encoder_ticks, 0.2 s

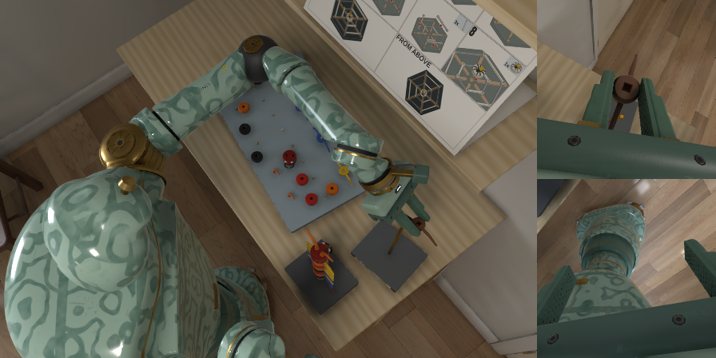R joints 117 46 -80 139 -101 117 -123, 282 -160 293, 0 0 -100, 0 -100 0, 110. L joints 103 36 -87 99 -119 63 10, 592 54 292, 52 -48 -71, -67 -74 1, 25. Torso joints 338. Base. Camera 380 -198 1187, -6 40 -92, 99 -10 -11
3378,2570,1137,3633,895,3374,646,110,3221,2453,1057,3176,693,2767,2162,25,338,0,0,2048

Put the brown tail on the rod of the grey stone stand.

3377,2571,1137,3633,895,3374,646,110,3213,2444,1054,3163,686,2760,2161,18,338,0,0,2048
